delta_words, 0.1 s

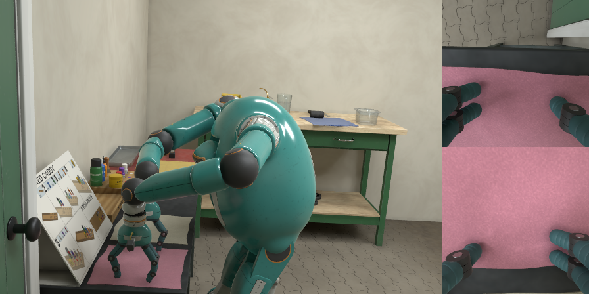R -201 643 1423, -1 100 0, -100 -1 2, 68, tips 0 -43 145, 12 42 147, -12 43 146. L -202 639 1230, 0 100 1, -100 0 2, 69, tips 0 44 145, 12 -42 146, -12 -42 146. Base. Camera 1461, 1 22 98, 100 -5 0

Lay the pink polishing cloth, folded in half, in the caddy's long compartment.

R right 1 near 1 tipaway 0 open 1t500499500i500501500m500499500 L down 1 tipaway 0 open 1t500501501i500500500m500500500 B500500500
